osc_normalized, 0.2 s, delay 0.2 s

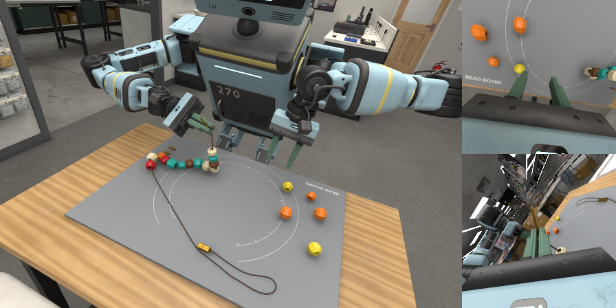R 450 47 160, 28 96 1, 74 -21 -64, 4. L 395 236 105, 11 -11 -99, 8 -99 12, 45. Base. Camera 961 307 475, -78 -29 -56, -42 90 11

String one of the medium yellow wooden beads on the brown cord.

[0.000, 0.000, 0.000, 0.000, 0.000, 0.000, 1.00, -0.014, 0.047, -0.103, 0.012, 0.024, 0.023, 0.19, 0.000, 0.000, 0.000]
